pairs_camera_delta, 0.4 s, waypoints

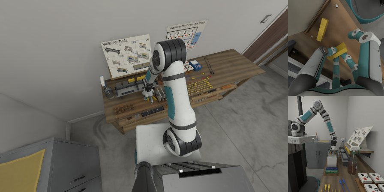R 40 16 970, 3 51 86, -98 19 -8, 16, tips 0 -9 147, 58 -19 147, 11 16 149, -10 16 150, -58 -19 147. Base. Head -5 58. Camera 892, 0 -53 -85

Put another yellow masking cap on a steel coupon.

position x=-74 y=-62 z=-31 rotation rx=+1.8 ry=+10.4 rz=+22.7 grip=-15 thumb thumb_x=+0 thumb_y=+4 thumb_z=-2 index index_x=+0 index_y=+0 index_z=+0 middle middle_x=-1 middle_y=-3 middle_z=-2 ring ring_x=+1 ring_y=-5 ring_z=-2 little little_x=+0 little_y=+0 little_z=+1 | base forward=+0 left=+0 turn_left=+0.0
